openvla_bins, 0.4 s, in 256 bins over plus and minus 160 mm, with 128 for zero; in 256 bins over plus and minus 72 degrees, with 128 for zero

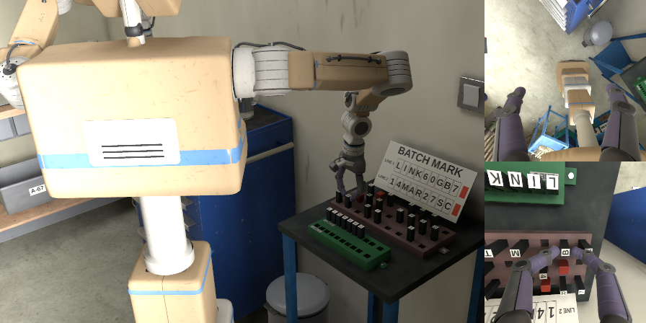R 314 98 1560, 1 86 51, -57 -41 71, 17, tips 0 -17 146, 0 17 147. L -271 -210 1555, 7 90 44, 99 -3 -11, 126, tips 0 75 146, 0 -74 147. Base. Camera 859, -8 -90 -44

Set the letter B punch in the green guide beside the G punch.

129 132 130 128 128 128 35 128 128 128 128 128 128 128 128 128 128 128 128 255 128 128 128 128 128 128 128 128 128
